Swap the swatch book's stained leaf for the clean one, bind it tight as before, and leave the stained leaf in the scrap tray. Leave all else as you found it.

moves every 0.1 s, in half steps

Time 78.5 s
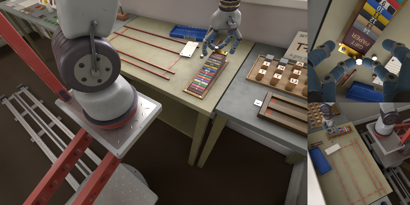C552 R557588381499600500400499495083t519451647i518550647m482514645r482487645e506453349

R513500501501414498500
R508498502500448500500
R503500502500480500500
hold
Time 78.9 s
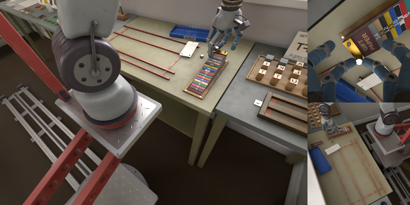C552 R559588381500600500407500464083t519451647i518550647m482514645r482487645e507454350

hold
Rm500504500r500496500
Rm500504499r500496499
hold
Rm500505500r500495500
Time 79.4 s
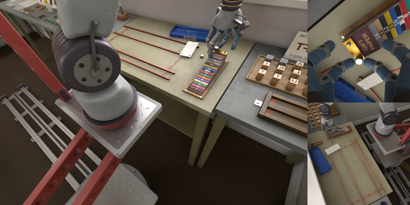C552 R559588381500600500407500464083t519451647i518550647m482517644r482484644e507454350

Rm500503502r500496502
Rm500501502r500498502
hold
Rr500500501
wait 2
R495500497500534500500
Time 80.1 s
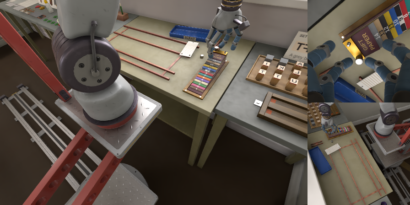C552 R559588381500600500407500464083t519451647i518550647m482519646r482480647e507454349

R490500497500570500500
R485500498500594500500
R483500502500606500500
R483500506502612501500
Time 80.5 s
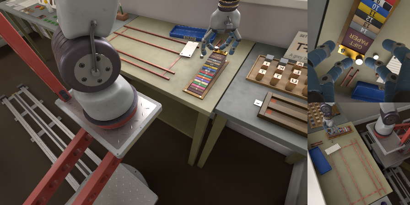C552 R556588381500600500401500514083t519451647i518550647m482519646r482480647e505453349

R485500510502614501500
R487500511501614503500
R490500513499614502500
R494500515500614500500
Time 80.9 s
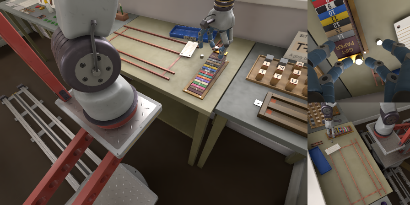C552 R553588383500600500442500582083t519451647i518550647m482519646r482480647e504453350

R495500518500614500500
R499498518502614501500
R502500517502614501500
R506500515502614501500
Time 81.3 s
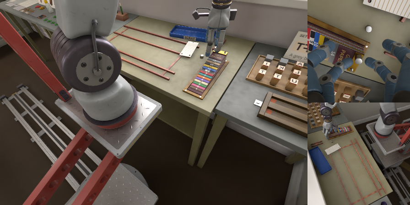C552 R553588387500600500530500595083t519451647i518550647m482519646r482480647e504453352

R508502514500614500500
R514500512500614500500
R515500511502614501500
R515500506502614501500
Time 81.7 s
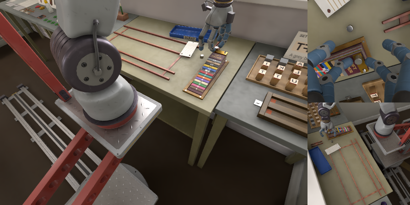C552 R555588389500600500585500553083t519451647i518550647m482519646r482480647e505454354

R516500504500612500500
R518500501500612500500
R518500496500614500500
R516500493502614501500
